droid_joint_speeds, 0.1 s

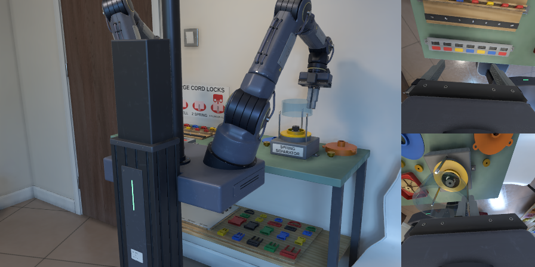R joints -14 31 -19 81 -11 86 2, 458 -251 190, -30 0 -96, 0 -100 0, 6. L joints 11 0 -16 106 -19 66 -20, 332 415 197, 0 0 -100, 0 -100 0, 110. Torso joints 479. Base. Camera -914 -741 442, 78 57 -24, 58 -81 -2

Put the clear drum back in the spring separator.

[0.00, 0.00, 0.00, 0.01, 0.00, -0.01, 0.00, 1.00, 0.00, 0.00, 0.00, 0.00, 0.00, 0.00, 0.00, 0.00, 0.000, 0.000, 0.000, 0.00]
